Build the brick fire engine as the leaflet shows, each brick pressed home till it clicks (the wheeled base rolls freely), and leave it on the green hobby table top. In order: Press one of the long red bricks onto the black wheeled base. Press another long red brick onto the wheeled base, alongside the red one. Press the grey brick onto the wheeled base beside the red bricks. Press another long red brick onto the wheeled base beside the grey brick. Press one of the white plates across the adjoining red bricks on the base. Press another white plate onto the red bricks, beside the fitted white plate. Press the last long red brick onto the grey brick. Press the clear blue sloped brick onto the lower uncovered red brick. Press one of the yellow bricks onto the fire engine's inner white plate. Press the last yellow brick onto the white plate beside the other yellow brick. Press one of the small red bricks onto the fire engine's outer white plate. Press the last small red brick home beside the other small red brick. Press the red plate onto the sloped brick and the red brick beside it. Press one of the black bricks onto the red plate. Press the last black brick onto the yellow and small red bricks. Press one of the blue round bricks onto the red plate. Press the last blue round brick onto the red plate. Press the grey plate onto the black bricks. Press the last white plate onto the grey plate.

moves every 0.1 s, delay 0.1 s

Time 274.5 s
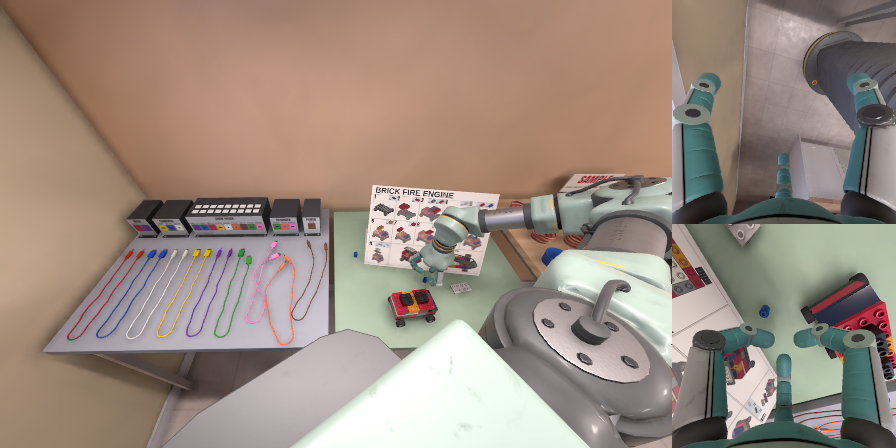C545 R578662354500600500413500451025t500480632i518510633m482510632e618557317 L381572231500600500570500572142t500582647i571459647m429459647e369544169 E469545

R514530513500512500500
R507521505
R503513501
R501506499
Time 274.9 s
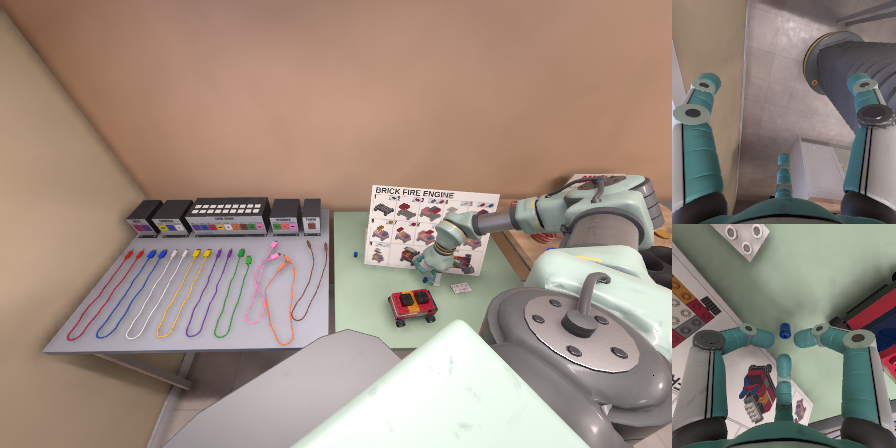C545 R582671357500600500408500461025t500480632i518510633m482510632e614560322 L381572231500600500570500572142t500582647i571459647m429459647e369544169 E469545

hold
R500500499
hold
hold
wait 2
